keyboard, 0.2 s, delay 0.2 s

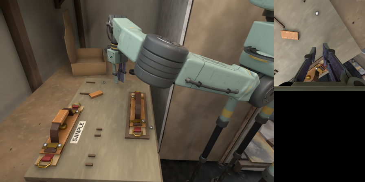R -67 347 650, 1 100 0, 67 -1 74, 20. Base. Camera 436, 3 53 84, 100 -6 0

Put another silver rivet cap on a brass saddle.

> a28 w23 e7
